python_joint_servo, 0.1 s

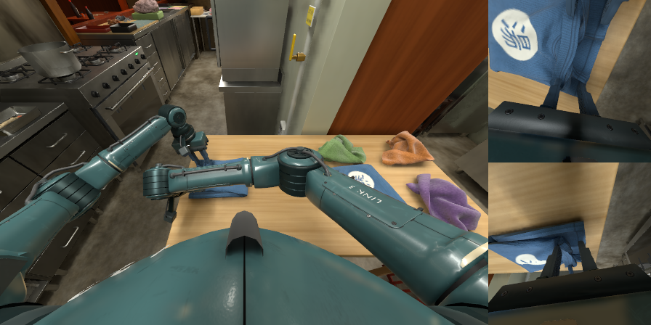R joints 67 -18 -97 74 38 -94 93, 418 163 841, 53 -11 -84, 0 99 -13, 32. L joints 53 30 -52 78 67 -90 36, 533 164 840, 0 -24 -97, 0 97 -24, 32. Torso joints 390. Base. Head 0 49. Camera 107 0 1315, 66 0 -75, 0 -100 0
right.servo_j([1.175, -0.321, -1.696, 1.292, 0.663, -1.643, 1.628])
right.gripper.move(0.032)
left.servo_j([0.927, 0.528, -0.909, 1.370, 1.165, -1.573, 0.624])
left.gripper.move(0.032)
torso.move(0.390)
base.move(0.000, 0.000, 0.000)
head.move(0.001, 0.851)

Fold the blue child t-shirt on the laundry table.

right.servo_j([1.171, -0.319, -1.692, 1.298, 0.657, -1.634, 1.637])
left.servo_j([0.936, 0.524, -0.921, 1.371, 1.150, -1.586, 0.634])
head.move(0.002, 0.851)
